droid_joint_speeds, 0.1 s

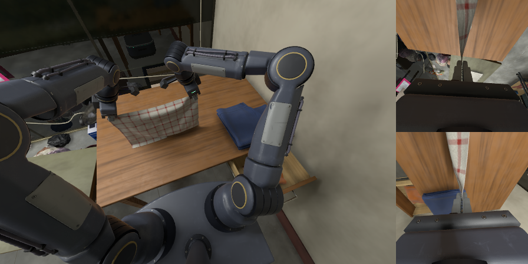R joints 11 42 53 86 -65 91 -44, 514 -153 1032, 14 -28 -95, 99 10 12, 2. L joints -37 28 -26 91 -31 69 -63, 491 205 1041, 11 34 -93, -99 -2 -12, 2. Torso joints 504. Base. Head -17 57. Camera 39 -21 1504, 51 -16 -84, -30 -96 0

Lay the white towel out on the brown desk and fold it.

[-0.21, 0.21, -0.13, -0.57, -0.13, 0.10, -0.29, 0.99, 0.17, 0.23, 0.05, -0.52, 0.07, 0.10, -0.21, 1.00, 0.000, 0.000, 0.000, 0.00, 0.00, 0.00]
